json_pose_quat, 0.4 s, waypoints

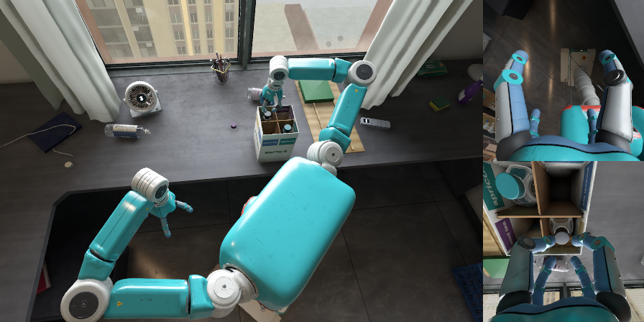R 367 -410 1034, 5 0 -100, 100 0 5, 37, tips 0 -25 123, 26 0 123, 0 25 123, -26 0 123. L 340 201 1078, -1 -1 -100, 72 -69 0, 126, tips 0 71 123, 71 0 123, 0 -71 123, -71 0 123. Base. Camera -2 305 1930, 28 -41 -87, -78 -62 4
{"right": {"position": [0.367, -0.410, 1.034], "rotation": [0.019, 0.705, 0.708, 0.019], "gripper": 0.037, "thumb": [0.000, -0.025, 0.123], "index": [0.026, 0.000, 0.123], "middle": [0.000, 0.025, 0.123], "ring": [-0.026, 0.000, 0.123]}, "left": {"position": [0.340, 0.201, 1.078], "rotation": [0.004, 0.919, 0.394, -0.006], "gripper": 0.126, "thumb": [0.000, 0.071, 0.123], "index": [0.071, 0.000, 0.123], "middle": [0.000, -0.071, 0.123], "ring": [-0.071, 0.000, 0.123]}, "base": [0.000, 0.000, 0.000]}

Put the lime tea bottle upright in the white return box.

{"right": {"position": [0.368, -0.410, 1.044], "index": [0.025, 0.000, 0.123]}, "left": {"index": [0.072, 0.000, 0.123], "middle": [0.000, -0.072, 0.123], "ring": [-0.072, 0.000, 0.123]}}
